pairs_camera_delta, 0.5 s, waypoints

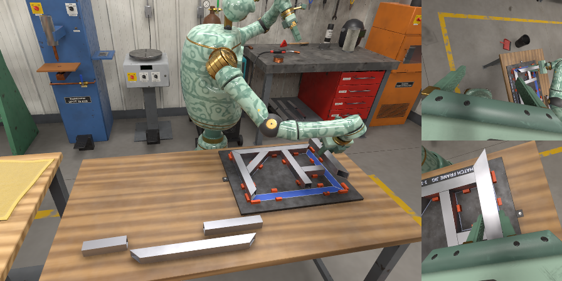R 496 50 1142, -9 48 87, 99 -7 15, 32. L 460 -536 1389, 44 88 18, -23 30 -93, 110. Base. Camera 739, 3 -84 -54

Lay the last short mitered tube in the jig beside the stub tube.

R: position x=+1 y=+0 z=+0 rotation rx=+0.0 ry=+0.0 rz=+0.0 grip=-32 | L: position x=+1 y=+0 z=+1 | base forward=+1 left=-2 turn_left=+0.9
